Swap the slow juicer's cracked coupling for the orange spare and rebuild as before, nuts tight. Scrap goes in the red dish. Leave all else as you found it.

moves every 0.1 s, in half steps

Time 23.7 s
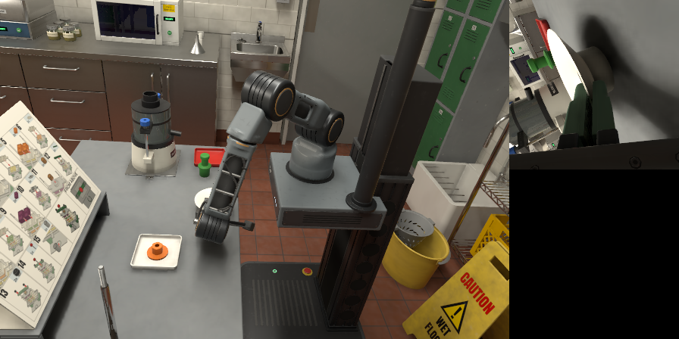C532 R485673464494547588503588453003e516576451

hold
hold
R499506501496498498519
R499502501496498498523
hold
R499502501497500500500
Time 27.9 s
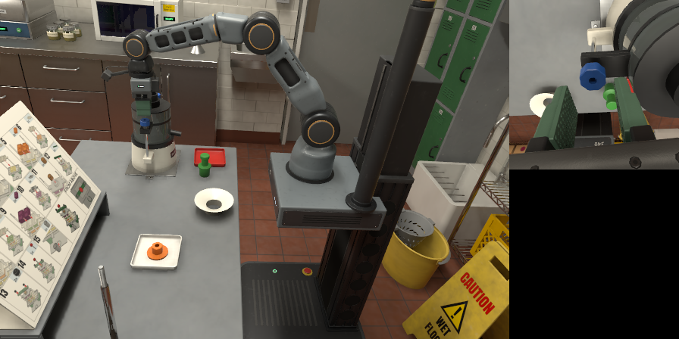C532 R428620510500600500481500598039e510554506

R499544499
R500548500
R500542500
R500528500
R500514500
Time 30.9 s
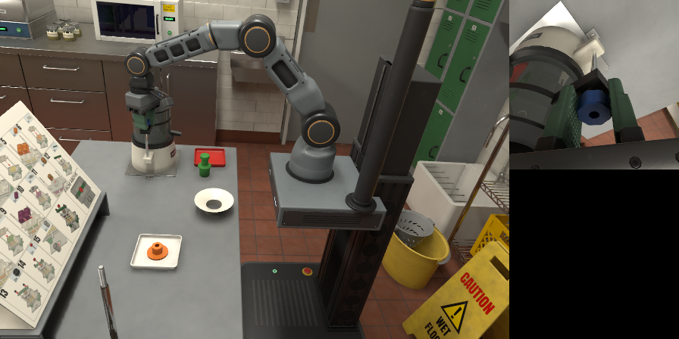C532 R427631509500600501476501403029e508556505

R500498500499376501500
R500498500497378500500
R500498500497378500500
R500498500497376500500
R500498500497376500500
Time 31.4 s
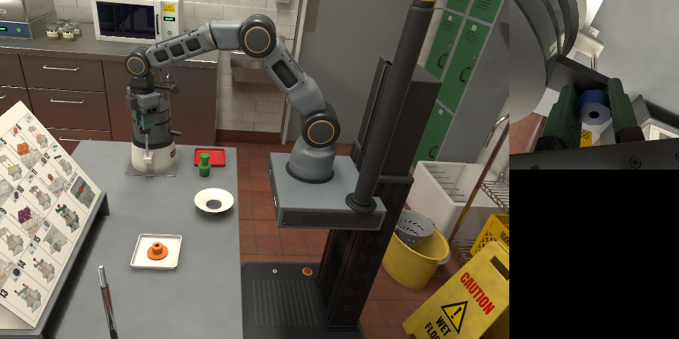C532 R427631509500600501577501436029e508556505

R500498500497378500500
R500498500497378500500
R500498500497376500500
R501498501497378500500
R501498501499378499500
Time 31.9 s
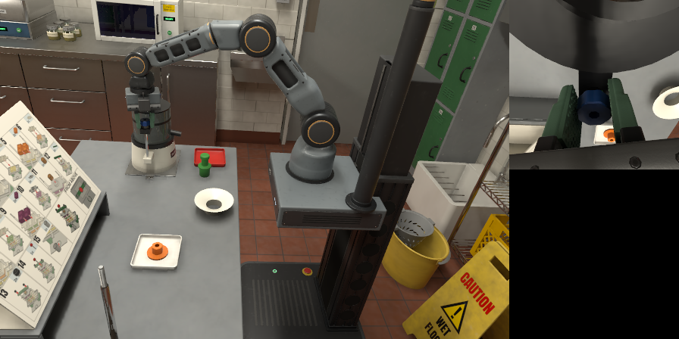C532 R427631509500600500595500531029e508556506

R501498501500378500500
R501498501500376500500
R500498500500386500510
R500498500500426500508
hold
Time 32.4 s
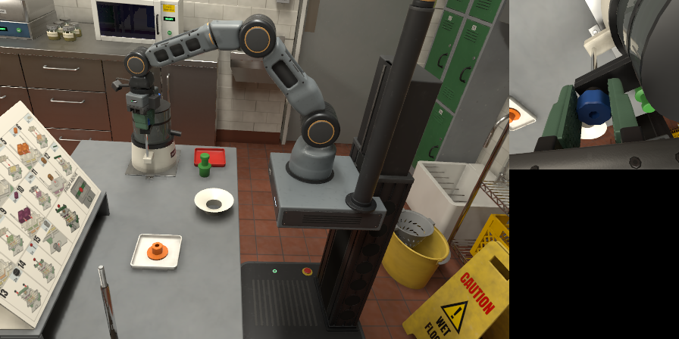C532 R427631509500600501525499597029e508556505

hold
hold
hold
R500502500500508500500
R501502501500546500500
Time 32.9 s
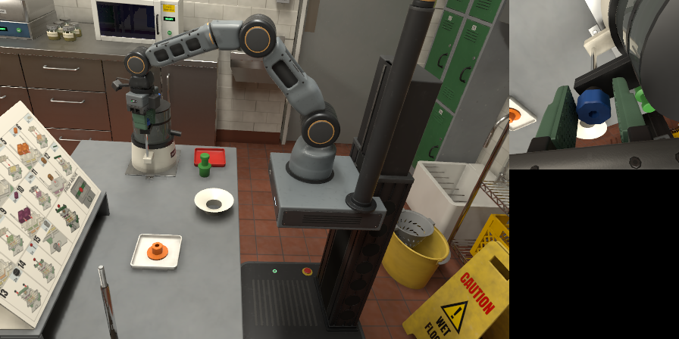C532 R427631510500600501531499595037e508556505

R501500501500588500500
R500498500500608500500
R500500500500612500500
R500500500500614500500
R500500500500614497500
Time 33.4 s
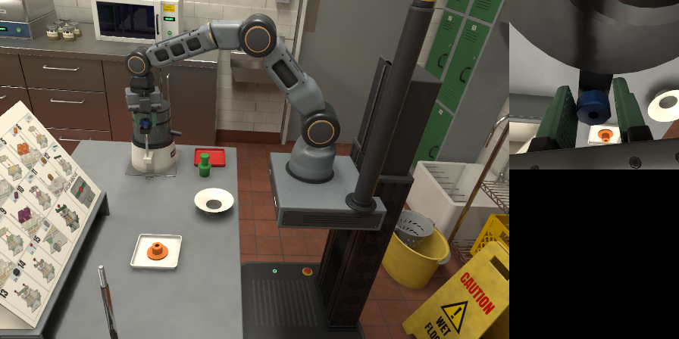C532 R427631510500600500596500527037e508556506

R500500500500614497500
R500500500500614500500
R500500500500614500500
R500500500501614499500
R500500500501614499500
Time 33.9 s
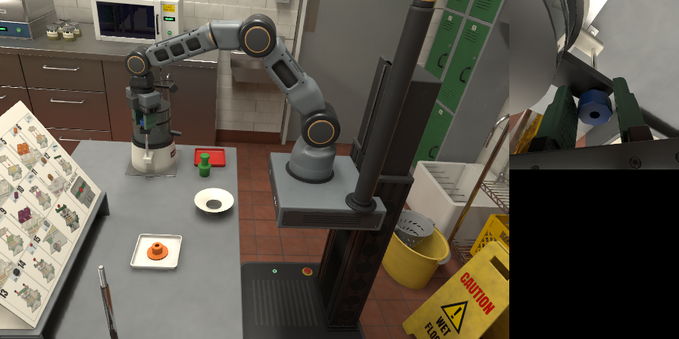C532 R427631510500600500572500430037e508556506

R500500500500614500500
R500500500500614500500
R500500500500614497500
R500500500500614497500
R500500500500614500500
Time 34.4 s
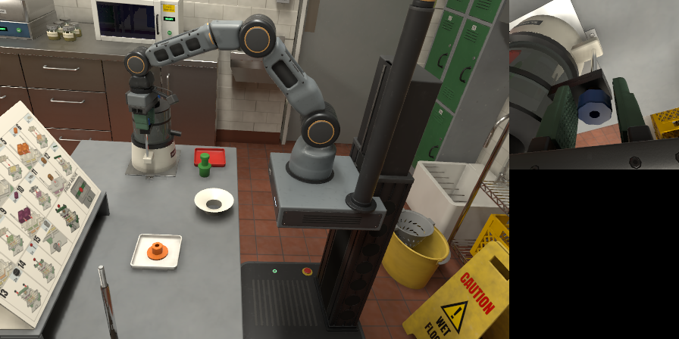C532 R427631510500600500476500403037e508556506

R500500500500614500500
R500500500500612500500
R500500500501612499500
R500500500501614499500
R500500500500616500500
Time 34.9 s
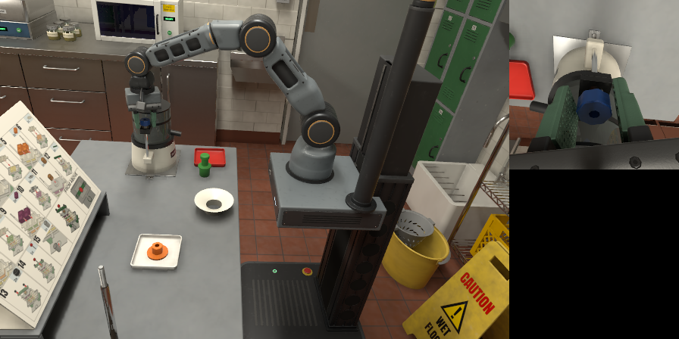C532 R427631509500600500404500471037e508556506

R500500500500614500500
R500498500500612500500
R500500500501614499500
R500500500501614499500
R500500500500606500463
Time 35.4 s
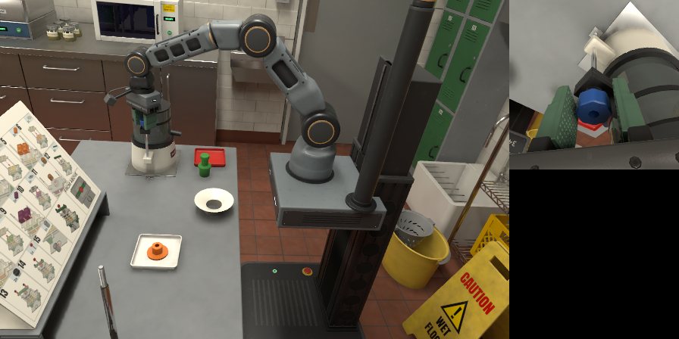C532 R427631510500600501426499568037e508556505

R500500500500568500500
hold
R500500500500504500500
hold
hold
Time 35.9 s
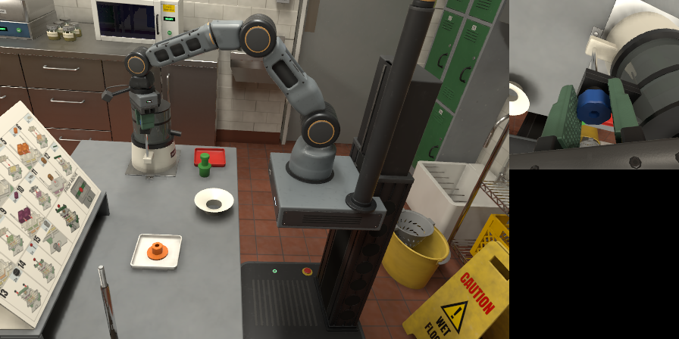C532 R427631509500600500442500581029e508556505

hold
hold
R500498500500454500500
R500498500499408501500
R500498500499388501500
R500498500499386501500
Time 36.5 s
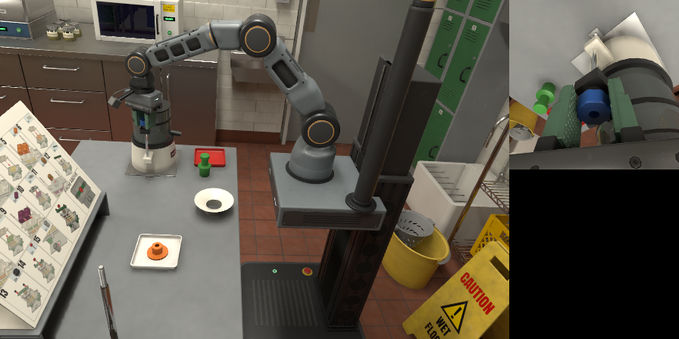C532 R427631509500600500405500531029e508556506

R500498500499386501500
R500498500499386501500
R500498500499386501500
R500498500499386501500
R500498500499386501500
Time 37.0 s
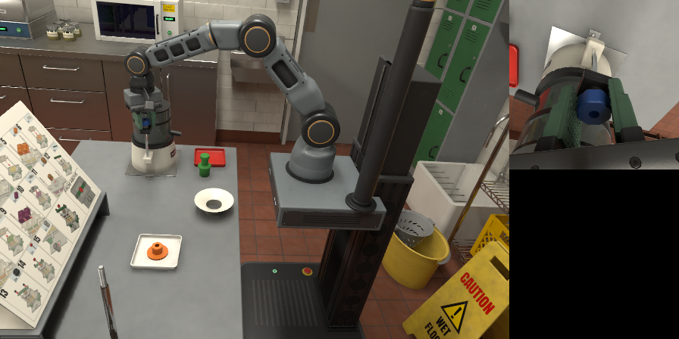C532 R427631509500600500419500441029e508556506

R500498500499386501500
R500498500499386501500
R500498500499388501500
R501498501499386501500
R501498501497386500500
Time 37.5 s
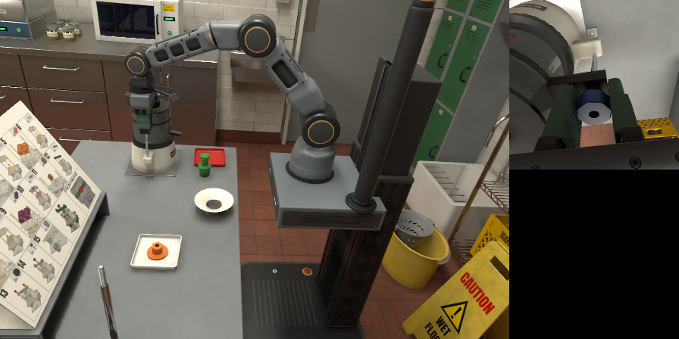C532 R427631509500600501520501402029e508556505

R501498501497386500500
R501498501497386500500
R501498501497386500500
R501498501497386500500
R501498501497386500500
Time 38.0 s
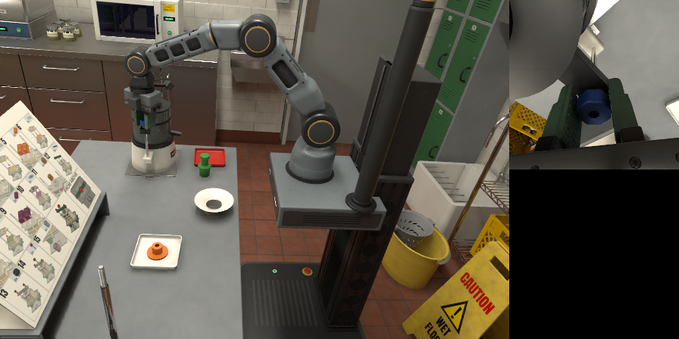C532 R427631509500600501594500467029e508556505

R501498501497386500500
R501498501499386499500
R501498501500386500500
R500498503500386500500
R500498503500386500500
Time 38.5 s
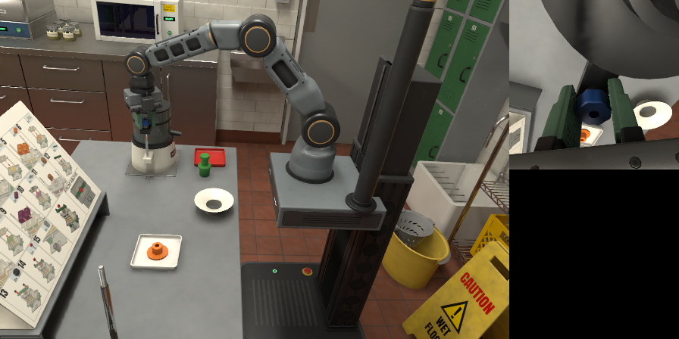C532 R427631509500600500576500565029e508556506

R500498503499388501500
R500498503499394501510
R499498501499432501508
R499498501499472501500
hold
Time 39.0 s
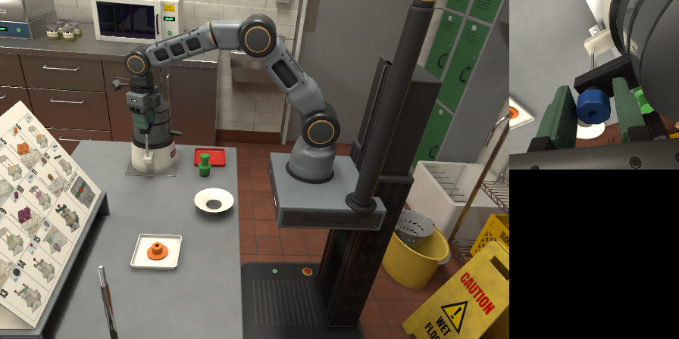C532 R427630510500600500525500597039e508556506

R500500500500508500500
R501502499500550500500
R501500499500596500500
R500500500499618499500
R500500500500624497500
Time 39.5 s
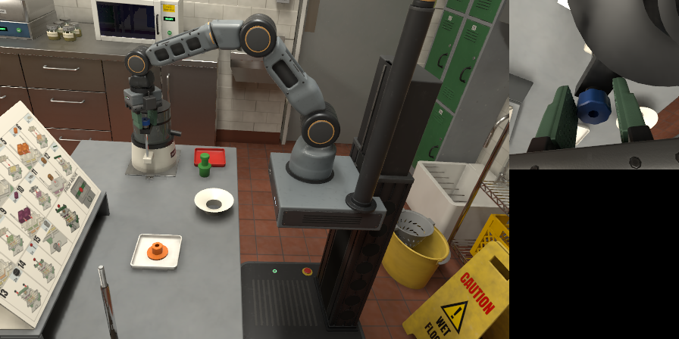C532 R427630510500600500581500559037e508556506

R500500500501624499500
R500500500501622499500
R500500500500622500500
R500500500500624500500
R500500500501622499500
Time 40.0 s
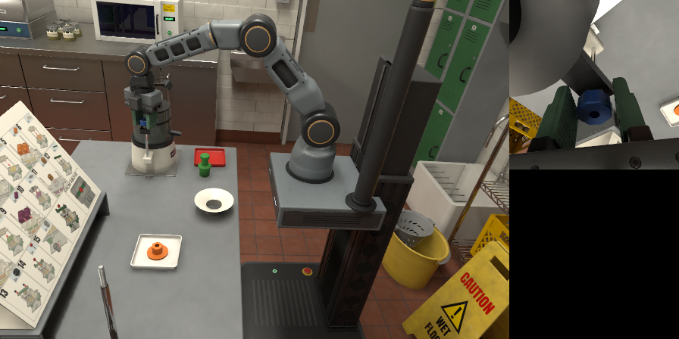C532 R427630509500600500588500453037e508556506

R500500500500620497500
R500500500499622499500
R500500500500622500500
R500500500501624499500
R500500500501624499500
